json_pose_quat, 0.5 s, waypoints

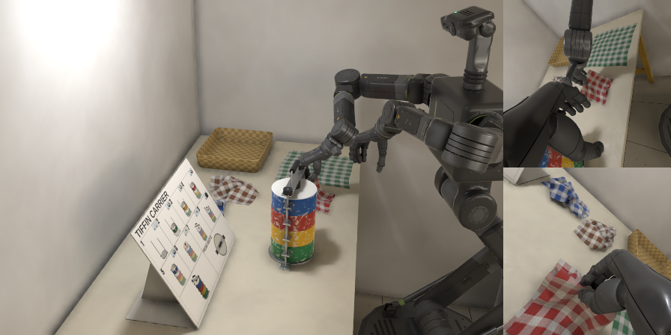R 466 -128 78, 4 -1 -100, 97 -22 4, 0, tips 15 41 123, 22 53 126, 4 51 125, -13 47 122, -27 49 109. L 311 81 251, 0 0 -100, -46 89 0, 59, tips 15 -10 124, 21 -84 125, 4 -84 125, -12 -85 121, -27 -87 109. Base. Camera 709 1528 954, -3 -90 -44, -100 3 0
{"right": {"position": [0.466, -0.128, 0.078], "rotation": [0.015, 0.782, 0.622, 0.013], "gripper": 0.000, "thumb": [0.015, 0.041, 0.123], "index": [0.022, 0.053, 0.126], "middle": [0.004, 0.051, 0.125], "ring": [-0.013, 0.047, 0.122], "little": [-0.027, 0.049, 0.109]}, "left": {"position": [0.311, 0.081, 0.251], "rotation": [0.001, 0.235, -0.972, 0.002], "gripper": 0.059, "thumb": [0.015, -0.010, 0.124], "index": [0.021, -0.084, 0.125], "middle": [0.004, -0.084, 0.125], "ring": [-0.012, -0.085, 0.121], "little": [-0.027, -0.087, 0.109]}, "base": [0.000, 0.000, 0.000]}

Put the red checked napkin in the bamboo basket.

{"right": {"position": [0.466, -0.128, 0.092], "rotation": [0.016, 0.782, 0.623, 0.016], "thumb": [0.017, 0.059, 0.116], "index": [0.020, 0.039, 0.120], "middle": [0.004, 0.046, 0.123], "ring": [-0.013, 0.047, 0.121]}, "left": {"little": [-0.027, -0.088, 0.109]}}
